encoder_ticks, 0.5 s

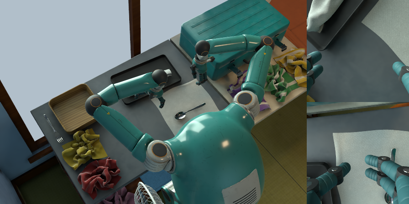R joints 105 83 -60 128 104 -93 -108, 405 -216 882, -3 1 -100, -100 2 3, 22, tips 0 -20 146, 12 19 147, -12 19 147. L joints 121 51 -72 123 -89 97 -45, 420 62 885, 18 9 -98, -78 -59 -20, 110, tips 0 64 146, 12 -63 147, -12 -63 147. Torso joints 351. Base. Camera -403 595 2466, 43 -29 -85, -53 -85 2
3245,2989,1365,3504,3227,984,823,22,0,-20,146,12,19,147,-12,19,147,3430,2632,1232,3450,1040,3156,1541,110,0,64,146,12,-63,147,-12,-63,147,351,0,0,2048

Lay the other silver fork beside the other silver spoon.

3243,2989,1364,3503,3225,986,822,22,0,-20,146,12,19,147,-12,19,147,3407,2714,1244,3424,1084,3162,1688,110,0,65,146,12,-63,146,-12,-63,147,352,0,0,2048
